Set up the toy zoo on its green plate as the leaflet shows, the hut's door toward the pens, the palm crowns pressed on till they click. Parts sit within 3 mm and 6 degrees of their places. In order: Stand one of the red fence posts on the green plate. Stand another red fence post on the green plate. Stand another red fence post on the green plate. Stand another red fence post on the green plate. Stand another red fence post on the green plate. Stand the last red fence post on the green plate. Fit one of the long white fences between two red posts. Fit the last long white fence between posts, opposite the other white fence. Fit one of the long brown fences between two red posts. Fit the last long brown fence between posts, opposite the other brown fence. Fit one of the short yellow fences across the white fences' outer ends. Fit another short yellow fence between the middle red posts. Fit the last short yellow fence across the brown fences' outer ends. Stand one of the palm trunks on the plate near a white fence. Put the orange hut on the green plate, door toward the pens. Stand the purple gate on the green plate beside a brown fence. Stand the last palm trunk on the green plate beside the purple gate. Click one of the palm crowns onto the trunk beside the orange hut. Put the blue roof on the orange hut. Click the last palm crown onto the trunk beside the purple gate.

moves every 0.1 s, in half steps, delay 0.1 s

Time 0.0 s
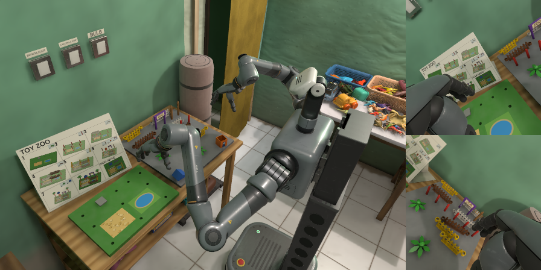C539 R530701553500600500416500554096t517487622i529606624m506607625r482607621e617680593 L459704459500600500584500445096t517513622i529394623m506393625r482393621e511715385

hold
R500496500 L500496500
R500488500e500488500 L500488500e500488500
R500478500e500476500 L500476500e500476500
R502466500e500466500 L502466500e502466500
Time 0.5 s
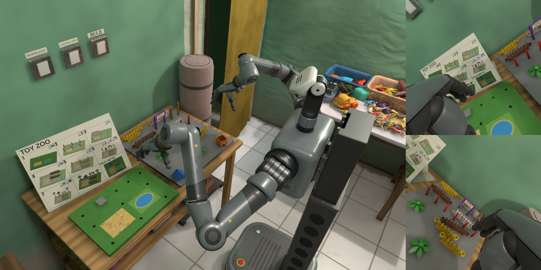C539 R529699553500600500416500554096t517487622i529606624m506607625r482607621e617678593 L459701459500600500584500445096t517513622i529394623m506393625r482393621e510712385

R502458500e500458500 L502458500e500458500
R500448500e498454500 L500448500e496452502
R500448500e496454500 L500448500e494452502
R500456500e498458500 L500458500e498460500
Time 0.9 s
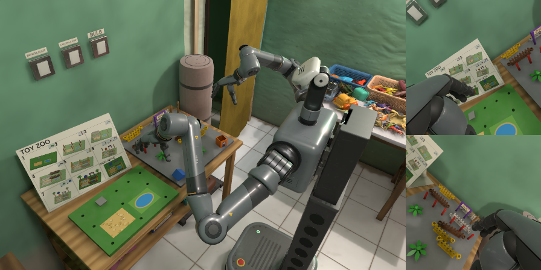C539 R530688553500600500416500554096t517487622i529606624m506607625r482607621e617668593 L459690459500600500584500445096t517513622i529394623m506393625r482393621e510702385

R500464500e500464500 L500464500e502464500
R500460500e500460500 L500458500e500460500
R500460500e500458500 L500460500e500460500
R500460500e500460500 L500460498e500460500
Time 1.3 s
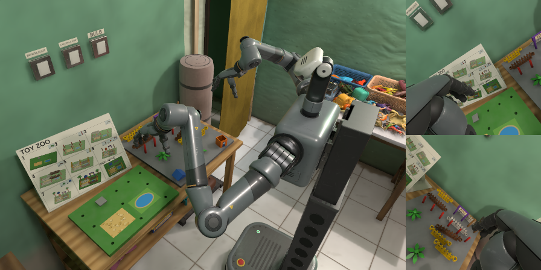C539 R529679553500600500416500554096t517487622i529606624m506607625r482607621e617659593 L459682459500600500584500445096t517513622i529394623m506393625r482393621e510694385

R500462500e500462500 L500462500e502462500
R500458500e500458500 L500458500e500458500
R502460500e500458500 L502460500e500460500
R502460500e500460500 L502460500e500460500
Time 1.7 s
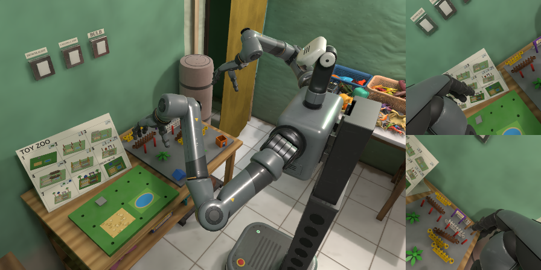C539 R530671553500600500416500554096t517487622i529606623m506607625r482607621e617650593 L459673459500600500584500445096t517513622i529394623m506393625r482393621e510685385

R500458500e500460500 L500458500e500460500
R500458500e500458500 L500458500e500458500
R500460500e500460500 L500460500e502460500
R500458500e500458500 L500458500e500458500
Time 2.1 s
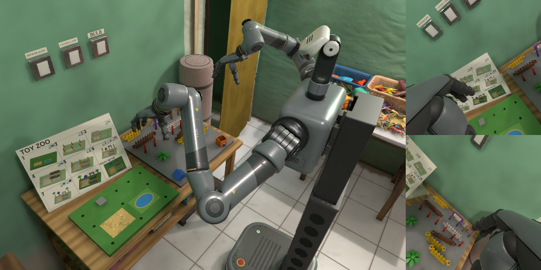C539 R530662553500600500416500554096t517487622i529606623m506607625r482607621e617641593 L459664459500600500584500445096t517513622i529394623m506393625r482393621e510676385

R500460500e500458500 L500460500e500458498
R500468500e502464500 L500468500e504464498
R500478500e504470500 L500478500e506474498
R500490498 Le504486498
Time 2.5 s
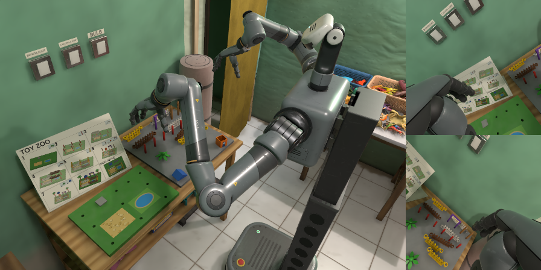C539 R530654553500600500416500554096t517487622i529606623m506607625r482607621e617633593 L459657459500600500584500445096t517513622i529394623m506393625r482393621e511668385

L500498500
L500498500
hold
hold
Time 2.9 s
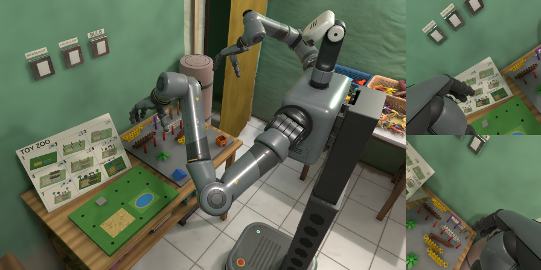C539 R529654553500600500416500554096t517487622i529606623m506607625r482607621e617633593 L459657459500600500584500445096t517513622i529394623m506393625r482393621e511668385

R502498500
B499500492
B497500476
R502500502 B494500457
L504498506 B492500443
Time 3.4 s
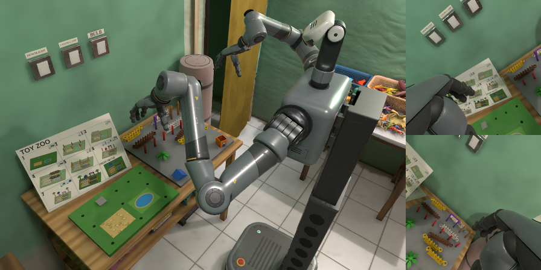C539 R534654555500600500418500557096t517487622i529606623m506607625r482607621e627633592 L459657465500600501581500442096t517513622i529394623m506393625r482393621e507668390

R508498504 B492500439
B492500444
B494500457
B496500475
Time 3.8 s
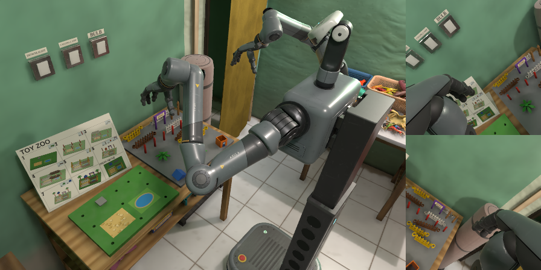C539 R555654566500600499429500570096t517487622i529606623m506607625r482607621e651633585 L466656490500600500570500429096t517513622i529394623m506393625r482393621e499667407

R492500496 L494502494 B502500489
B514500486
B529499469
R495504512 B541498451
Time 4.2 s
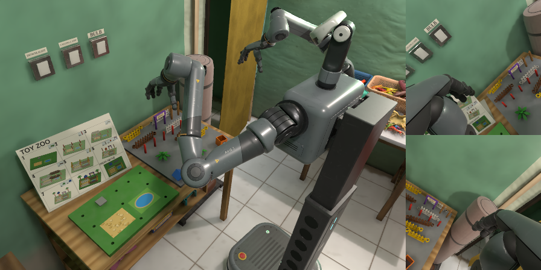C539 R558653569500600500433500574096t517487622i529606623m506607625r482607621e654633587 L465656498500600501566501425096t517513622i529394623m506393625r482393621e492668418

L495504520 B549497441
B552497439
L504498504 B548498445
B538499457
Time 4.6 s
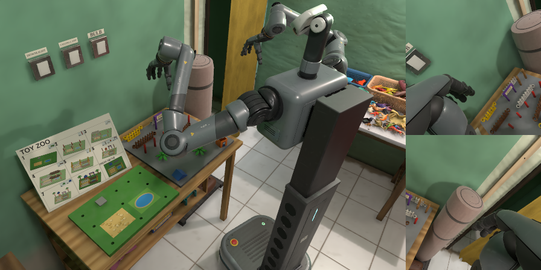C539 R565655597500600499447501585096t517487622i529606623m506607625r482607621e663633595 L461657543500600500551500414096t517513622i529394623m506393625r482393621e473667457

B523499473
B509500490
R503494486 L503494484
hold
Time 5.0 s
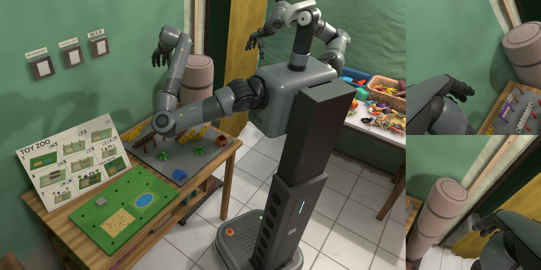C539 R569654605500600499453501588096t517487622i529606623m506607625r482607621e665633597 L461656559500600500546500411096t517513622i529394623m506393625r482393621e469667469

L498500496
hold
hold
hold
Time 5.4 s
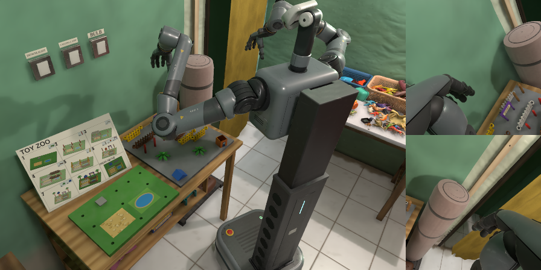C539 R568654605500600500453500588096t517487622i529606623m506607625r482607621e665633597 L461657558500600500546500411096t517513622i529394623m506393625r482393621e469667468

hold
R500498496
hold
hold
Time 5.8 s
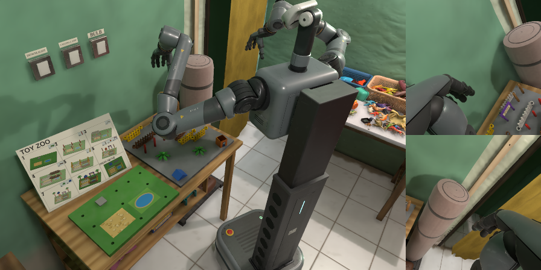C539 R569654604500600500453500588096t517487622i529606623m506607625r482607621e665633597 L461656558500600500546500411096t517513622i529394623m506393625r482393621e469667468

Lr500504501
Lr502523500
Lr505557482
Lr504559456
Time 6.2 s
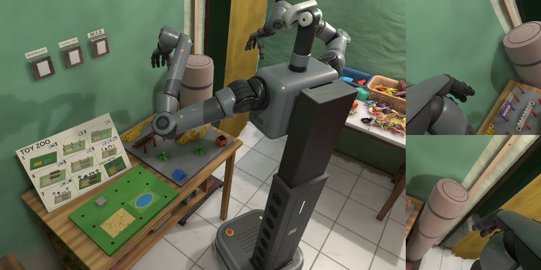C539 R569654605500600500453500588096t517487622i529606623m506607625r482607621e665633597 L461656558500600500546500411096t517513622i529394623m506393625r484410622e469667468

Lr502538451
hold
hold
Lr500500494
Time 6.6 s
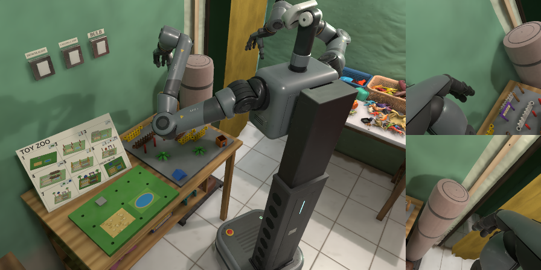C539 R569654605500600500453500588096t517487622i529606623m506607625r482607621e665633597 L461656558500600500546500411096t517513622i529394623m506393625r487460572e469667468

hold
Re494514504
Re488532507
R502500500e488536507 L500504500t500497501i500503501m500503500
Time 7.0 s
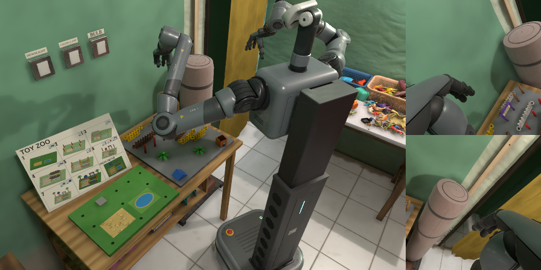C539 R569654605500600500453500588096t517487622i529606623m506607625r482607621e664636598 L461656558500600500546500411096t517513622i529394623m506393625r487460567e469667468

R510500504500502500500e502520500 L496514498t500491502i499508501m500509500
R520500509500504500500 L490526494500498500500t500488502i499511501m500512500
R539500514500506500500 L481550487500496500500t500489501i499512500m500512500
R557498521500508500500 L475572483500496500500t500489500i499511500m500512500
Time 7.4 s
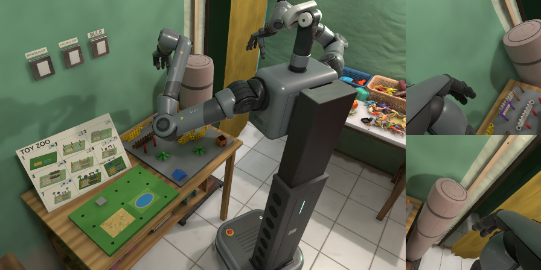C539 R573654607500600500455500590096t517487622i529606623m506607625r482607621e668638596 L459663557500600500547500412079t517501624i528406625m506405625r487460567e471671465

R575498527500512498500 L471588481500494500500t500491500i499511500m500512500
R587500530500514500500e583482438 L467594481500494502500t500490500i499512500m500512500
R593500530500514500500e585482426 L467594481500494502500t500490500i499511500m500512500
R591500526500512498500e573498429 L469590481500494500500t500491500i499512500m500512500
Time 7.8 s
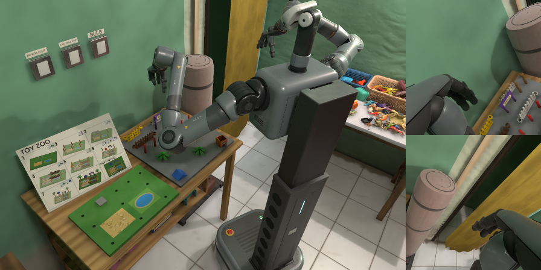C539 R589654612499600499463500593096t517487622i529606623m506607625r482607621e685634582 L452680553500600501550500413055t517491624i527419625m506418625r487460567e479680455

R589500522500512498500e552534444 L469588481500494500500t500491500i499511500m500512500
R591502520500514498500e542556450 L469590483500494502500t500491500i499506500m500505500e521516483
R595502518500514498500e536564450 L467592483500494502500i500501500e531522475
R601502516500514498500 L467594481500494500500t500492498i499506498m500506498r500499498
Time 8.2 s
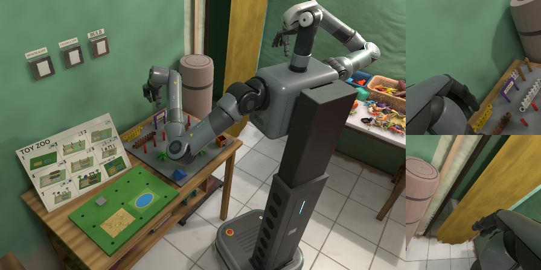C539 R609654617499600500472500596096t517487622i529606623m506607625r482607621e695645570 L445700550500600500554500416033t517480624i526430625m506430625r487460567e486685449

R606500513500516498500e526568447 L467596479500494500500t500498500i500502500m500502500r500500499
R606502507498516498500e529538437 L467598479500494502500t500495499i500502500m500502500
R602502504498514498500e531522431 L465598478500494502500t501487497i500505499m500504499r500500498
R600500502500512498500e529514427 L465598478500494500500t500499500i500499500m500499500r500500501
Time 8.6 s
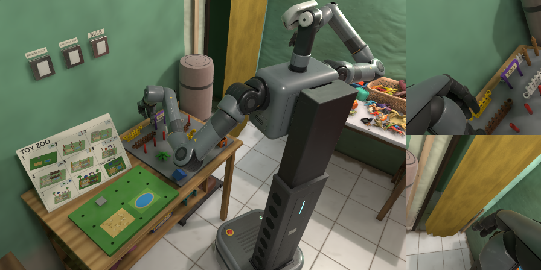C539 R632654619499600500483500599096t517487622i529606623m506607625r482607621e701655556 L438721545500600500558500418024t517474623i525433624m506433624r487460566e492689447

R588500500500510498500e523510437 L471592483502494500500r500500501
R574502497498510500500e518502445 L478586489m500497501
R554502498498508500500e512498460 L488568493500498502500
R532500499 L494544498
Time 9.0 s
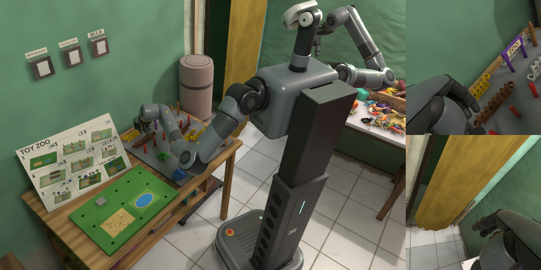C539 R650654619499600500491500600096t517487622i529606623m506607625r482607621e705657544 L432740542500600501560500420025t517473623i525432624m506432624r487460567e496693448

R516500501500502498500 L500522500
L500508500
hold
hold
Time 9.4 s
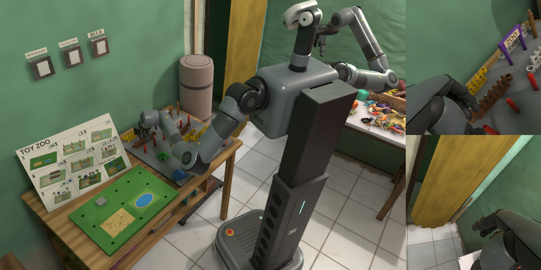C539 R653654619500600500492500600096t517487622i529606623m506607625r482607621e705657543 L432745542500600500561500420025t517474623i525432624m506432624r487460567e496694448

L500510502t500499500m500501500
L498524502500498500500t500498500i500501500
L498538502t500492498i500503499m500503499r500500499
L500548500t500499500i500501500m500501500r500499500
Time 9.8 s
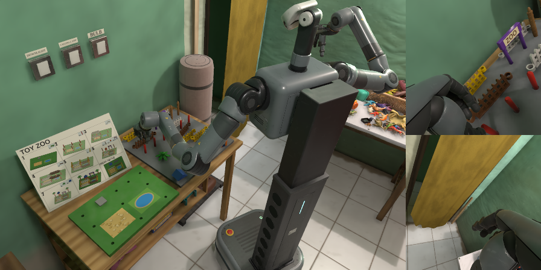C539 R653654619500600500492500600096t517487622i529606623m506607625r482607621e705657543 L432748542500600500561501421023t517473623i525433624m506433624r487460567e497695450

L500542500t500495499i500502500m500503499r500500499
L500530500t501491498i500504499m500505499r500500497
L500516500t500502500i500499500m500500501r500500501
Lt500506501i500499500m500498501
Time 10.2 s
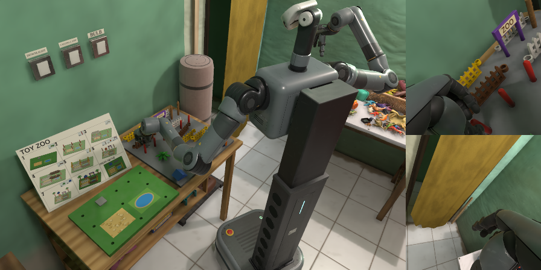C539 R653654619500600500492500600096t517487622i529606623m506607625r482607621e705657543 L432756542500600500561500421011t517465622i525436624m506437623r487460565e498697451

Lt499507502i500498501r500500502
hold
hold
Lt500497500i500502500m500503500
Lt500494500i500505500m500505500
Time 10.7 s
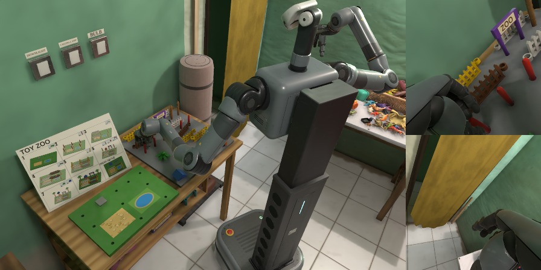C539 R653654619500600500492500600096t517487622i529606623m506607625r482607621e705657543 L432756542500600500561501421020t517471624i525434625m506435625r487460567e498697451

Lt500494500m500505500
Lt500495500i500505500m500505500
Lt500495500i500505500m500505500
Lt500496500i500505500m500505500
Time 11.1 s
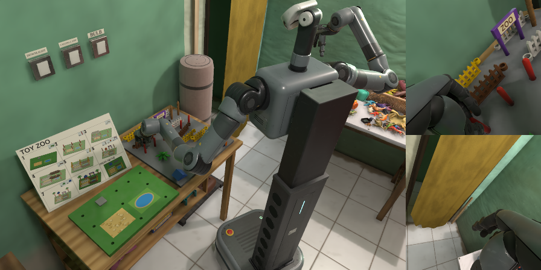C539 R653654619500600500492500600096t517487622i529606623m506607625r482607621e705657543 L432756542500600500561501421008t517465624i525441625m506441625r487460567e498697451

Lt500501500i500505500m500500499
Lt500501500i499505500
Lt500498499m500502499
Lt501492498i500501499m500505499r500500499
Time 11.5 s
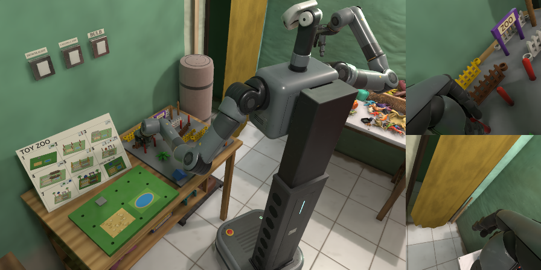C539 R653654619500600500492500600096t517487622i529606623m506607625r482607621e705657543 L432756542500600500561501421005t517465624i524446625m506441624r487460567e498697451

Lt501488496i500503498m500507498r500500497
Lt501485495i500504497m500508497
Lt501487496r500500497
Li500503499r500500497
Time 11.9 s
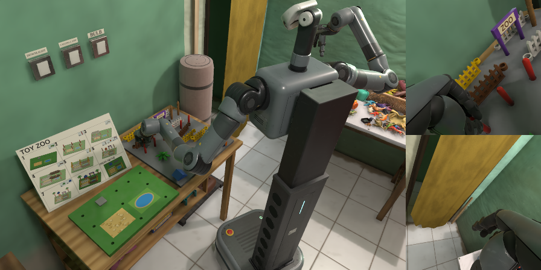C539 R653654619500600500492500600096t517487622i529606623m506607625r482607621e705657543 L432756542500600500561501421000t518462623i524448623m506442625r487460564e498697451

Lm500509496r500500497
Lr500500497
hold
L500498500t500489496r500499497
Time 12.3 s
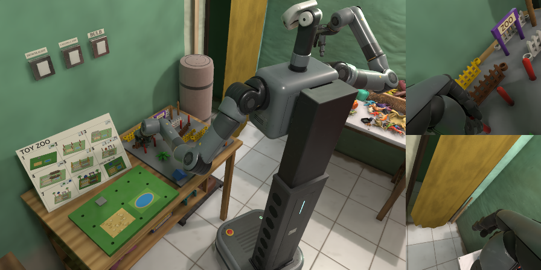C539 R653654619500600500492500600096t517487622i529606623m506607625r482607621e705657543 L432756542500600500561501421000t518461623i524448623m506442625r487460560e498697451

L500488500
L498474496
L495460482500496500500i500502499r500499498
L490456462500490500500
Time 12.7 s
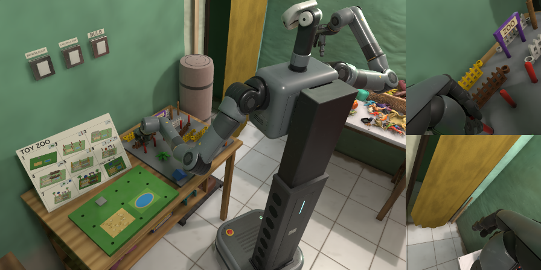C539 R653654619500600500492500600096t517487622i529606623m506607625r482607621e705657543 L431751541499600500562501422000t518461623i524448623m506442625r487458557e498695449

L479470435500484500500
L472490413500478500500
L468500403500476500500
L468500401500476500500t499490496m500510495r500499500
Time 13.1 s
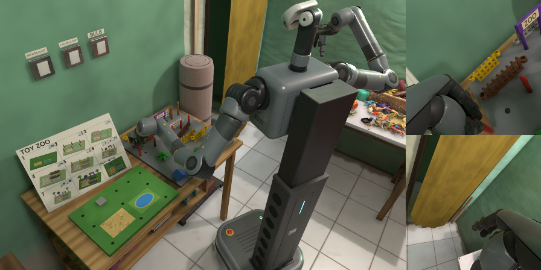C539 R653654619500600500492500600096t517487622i529606623m506607625r482607621e705657543 L425747523499600501573501432000t518461623i524448623m506442625r486458556e502693440

L468500401500476500500
L468500401500476500500
L468500401498476500500
L468500403498476500500
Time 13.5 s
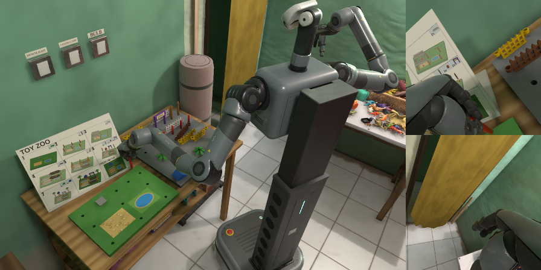C539 R653654619500600500492500600096t517487622i529606623m506607625r482607621e705657543 L418747502499600500584501446000t517462623i524448623m506442625r486457556e508690432

L468502403500476500500
L468502401500476500500
L468500401498476500500i500501500m500510495
L468498401498476502500
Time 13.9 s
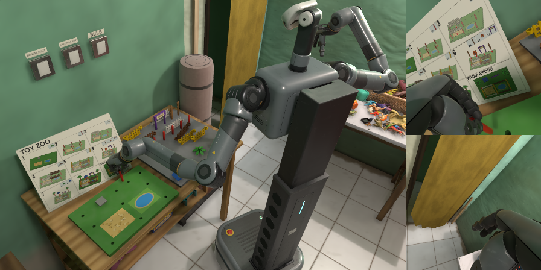C539 R653654619500600500492500600096t517487622i529606623m506607625r482607621e705657543 L410747477499600500594500465001t517462623i524448623m506442625r486457556e511688428

L468498403500476502500
L468500403500476500500
L468500403498476500500
L468500403498476500500
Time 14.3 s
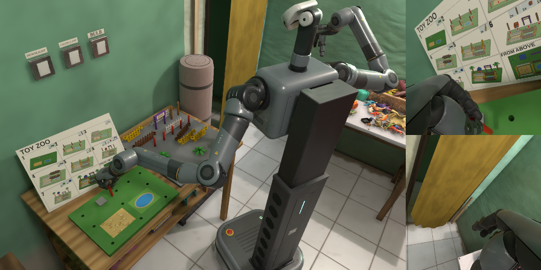C539 R653654619500600500492500600096t517487622i529606623m506607625r482607621e705657543 L402748456500600500598500482001t517462623i524448624m506442625r486457556e511686426

L468500403500476502500
L468498403500476502500
L470498409498478500500
L473500423498482500500
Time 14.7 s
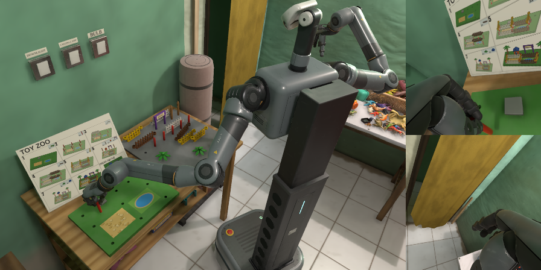C539 R653654619500600500492500600096t517487622i529606623m506607625r482607621e705657543 L396747437499600500600501498001t517462623i524448624m506442625r486457556e508684426

L482504445500486500500
L489506468500492502500
L497504486498496502500t498489497m500511495
hold
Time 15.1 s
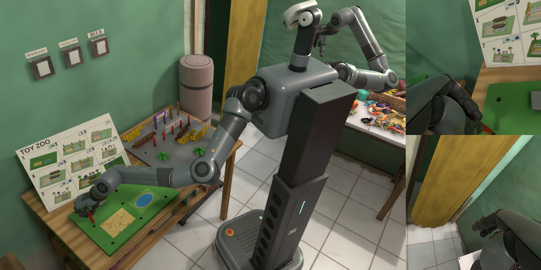C539 R653654619500600500492500600096t517487622i529606623m506607625r482607621e705657543 L393748429499600499600501505001t517462623i524448624m506442625r486457556e506684427

hold
hold
L500508500500500502500t499493497i500499500m500508496
L502518498500500504500
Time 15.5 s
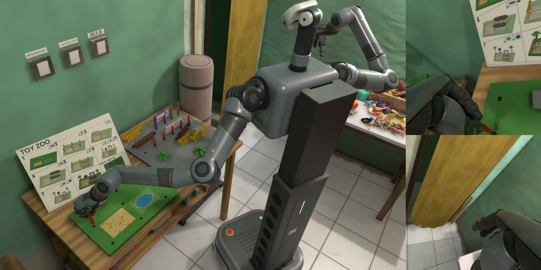C539 R653654619500600500492500600096t517487622i529606623m506607625r482607621e705657543 L393749429498600499600502505001t517462623i524448624m506442625r486457556e506684427

L502522498t499493498m500509496
L502522498498500502500
L502522500
L502520500500500502500
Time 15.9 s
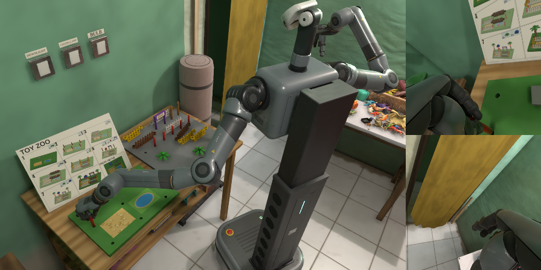C539 R653654619500600500492500600096t517487622i529606623m506607625r482607621e705657543 L394754429497600498600503505001t516463624i524447623m506442625r486457556e506686429

L500516500
L500514500
L500508500
hold
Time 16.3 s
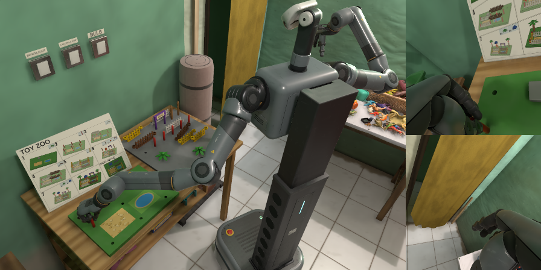C539 R653654619500600500492500600096t517487622i529606623m506607625r482607621e705657543 L394757429496600498600504505001t516462624i524447623m506442625r486457556e506687430

hold
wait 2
L500502498
hold
hold
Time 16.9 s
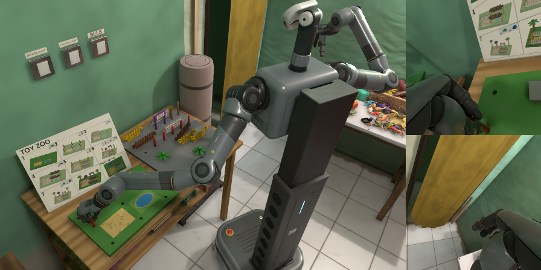C539 R653654619500600500492500600096t517487622i529606623m506607625r482607621e705657543 L394757429496600498600504505001t516462624i524447623m506442625r486457556e506687430

Lt500493498m500507497
Lt500498499m500502499
Lt500501500m500499500
Lt500502500i500498500m500499500
Lt500502500i500497500m500498500
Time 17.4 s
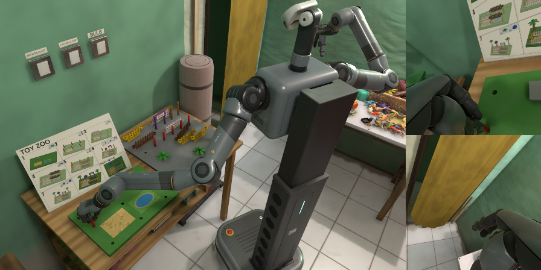C539 R653654619500600500492500600096t517487622i529606623m506607625r482607621e705657543 L394757429496600498600504505003t517463624i524447623m506440625r486457556e506687430

Lt500503500i500496500m500498500
R500500500 Lt500506500i501493501m500494500r500501502
Lt500510500i501489501m500491500r500501505
Lt500508500i501490501m500494500r500501505
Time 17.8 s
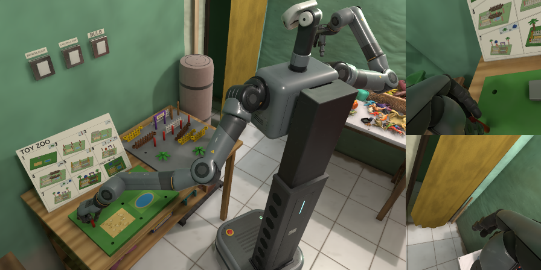C539 R653654619500600500492500600096t517487622i529606623m506607625r482607621e705657543 L394757428496600498600504505017t517470624i525439624m506434625r487458558e506687430

Lr500501505
Lr500501505
Li500499500r500501504
L500498500r500501503
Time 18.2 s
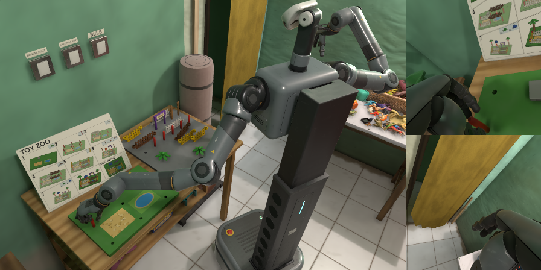C539 R653654619500600500492500600096t517487622i529606623m506607625r482607621e705657543 L394757429496600498600504505026t517475624i525433625m506432625r487459564e506687430

L500486500
L500472502
L507456518500502500500
L516448541500504500500
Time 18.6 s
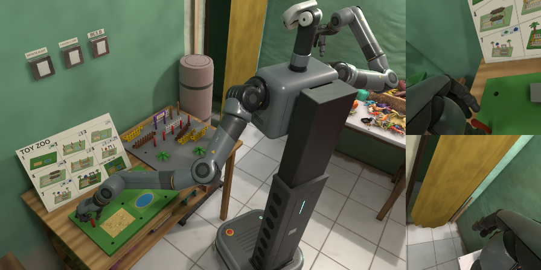C539 R653654619500600500492500600096t517487622i529606623m506607625r482607621e705657543 L394753429496600498600504505026t517475624i525432625m506432625r487460566e508686427

L525466569500506498500
L532490591500506498500
L536500602500506498500
L538502602502508498500e522520509
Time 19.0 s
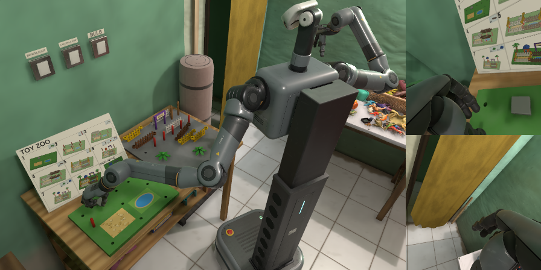C539 R653654619500600500492500600096t517487622i529606623m506607625r482607621e705657543 L401747448496600498600504500026t517475624i525432625m506432625r487460566e514690428

L538502602502508498500e518518511
L538502602500508498500
L538500602500508498500
L538500602500508498500
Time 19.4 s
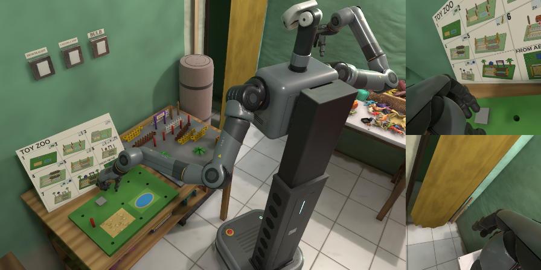C539 R653654618500600500492500600096t517487622i529606623m506607625r482607621e705657543 L409747467497600499600503495026t517475624i525432625m506432625r487460566e517694431

L538502602500508500500
L538502602502508500500
L536500600502508498500
L536500600500508498500
